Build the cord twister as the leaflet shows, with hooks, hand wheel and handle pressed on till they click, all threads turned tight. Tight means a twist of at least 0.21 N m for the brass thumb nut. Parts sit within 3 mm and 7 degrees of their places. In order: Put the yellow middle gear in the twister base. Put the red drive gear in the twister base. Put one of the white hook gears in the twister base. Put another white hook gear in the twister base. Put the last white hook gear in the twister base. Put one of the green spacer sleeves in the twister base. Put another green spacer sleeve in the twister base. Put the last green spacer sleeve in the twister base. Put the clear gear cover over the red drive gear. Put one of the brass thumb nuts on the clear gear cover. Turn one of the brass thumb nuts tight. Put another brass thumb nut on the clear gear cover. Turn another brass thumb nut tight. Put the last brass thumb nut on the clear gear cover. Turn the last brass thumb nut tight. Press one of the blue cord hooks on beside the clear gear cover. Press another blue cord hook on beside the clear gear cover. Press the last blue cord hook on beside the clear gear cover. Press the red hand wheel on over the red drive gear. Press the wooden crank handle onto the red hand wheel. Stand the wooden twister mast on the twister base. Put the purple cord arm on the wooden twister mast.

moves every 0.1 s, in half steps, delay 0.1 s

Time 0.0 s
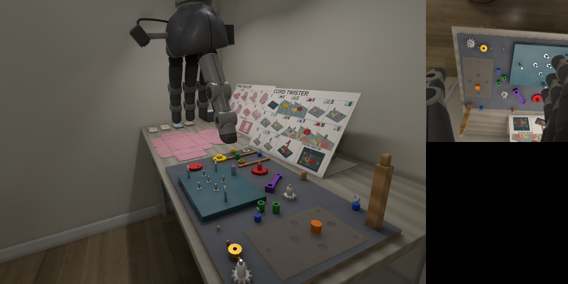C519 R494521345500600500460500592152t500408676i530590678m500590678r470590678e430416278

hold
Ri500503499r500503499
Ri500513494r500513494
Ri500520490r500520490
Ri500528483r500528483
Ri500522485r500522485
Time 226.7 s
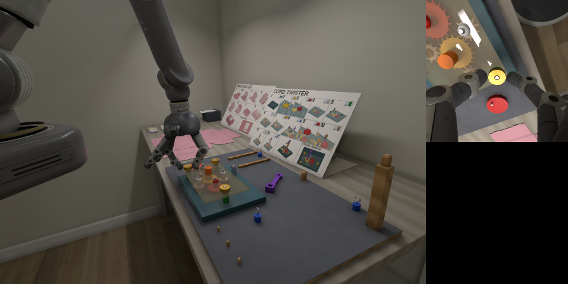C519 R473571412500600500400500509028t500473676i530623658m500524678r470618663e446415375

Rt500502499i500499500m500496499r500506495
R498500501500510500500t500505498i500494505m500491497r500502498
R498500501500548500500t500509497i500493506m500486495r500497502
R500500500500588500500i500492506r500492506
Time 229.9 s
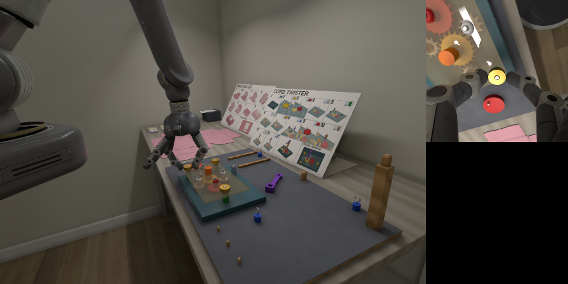C519 R473571412500600500400500506026t500474676i530624657m500524678r470621660e447415374

R500500500500512500500t500507497i500493506m500488496r500498501
R500500500500550500500t500510497i500493506m500486495r500494504
R500500500500588500500t500509497i500492506r500493505
R500500500500604500500t500510497i500492506m500486495r500495503
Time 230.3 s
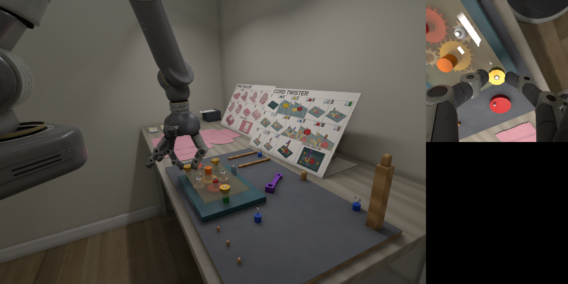C519 R473572412500600500405500531023t500475675i530618663m500522678r470613667e446415375

R500498500500608500500i500492506r500499501
R500498500500608500500i500492505r500501499
R500500500500608500500i500492505
R500500500500608500500i500492505r500501499e474500531
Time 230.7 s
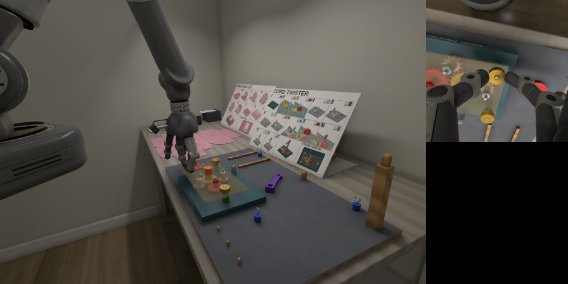C519 R473572412500600500458500591023t500475675i530608670m500522677r470607671e441414381

R500498500500608500500i500492505r500497502
R501498502500606500500r500495503
R501500502500598500500t500507498i500497501m500490497r500496502
R501498502500562500500t500502499i500502499m500497499r500501499
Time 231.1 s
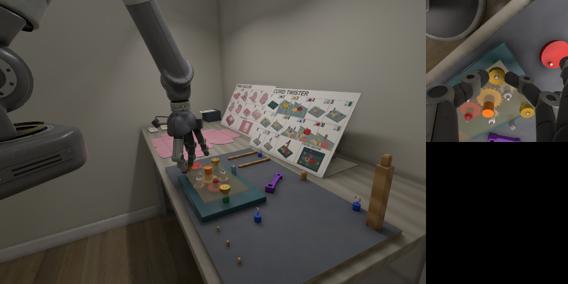C519 R473572412499600500538500592023t500475676i530600675m500521677r470604672e436415387

R501498502500522500500t500499500i500504498m500501500r500504497
Rt500498500i500504498m500502500
Rt500498500m500503500
hold
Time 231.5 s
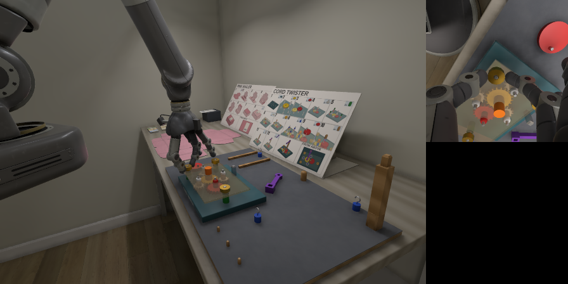C519 R473571412499600500555501583027t500473676i530603673m500523678r470607670e434415389

hold
R500500500500454500500
R498500501500408500500
R499500498500392500500
R499500498500392500500i500503498r500502499
